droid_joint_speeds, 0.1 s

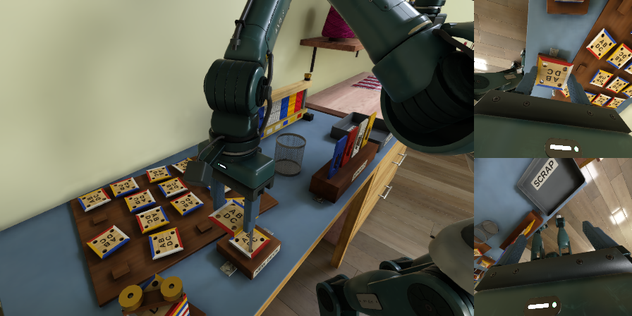R joints 113 35 -86 104 -67 102 -108, 400 -116 302, 0 0 -100, 0 -100 0, 110. L joints 133 19 92 130 -114 -52 -19, 87 522 144, 0 1 -100, 86 51 0, 58. Torso joints 410. Base. Camera -196 607 439, 81 -25 -53, -29 -96 2

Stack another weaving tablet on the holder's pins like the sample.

[0.00, 0.01, 0.00, 0.00, 0.01, 0.01, -0.01, 0.00, 0.05, -0.17, 0.08, 0.18, 0.01, 0.09, 0.04, 0.56, -0.004, 0.000, 0.000, 0.00]
